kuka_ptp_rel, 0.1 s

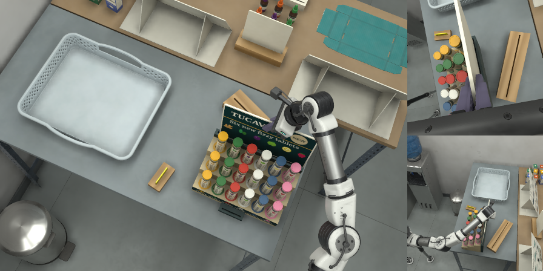R joints 25 110 -75 52 -62 99 -40, 861 120 1206, 2 41 -91, 98 -21 -7, 4. Torso joints 646. Base. Camera 268 290 2494, 37 1 -93, 20 -98 7

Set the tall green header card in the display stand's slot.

PTP_REL {A1 -0.24, A2 -0.03, A3 -0.09, A4 -0.44, A5 -0.09, A6 0.04, A7 -0.24}
GRIP(0.0)
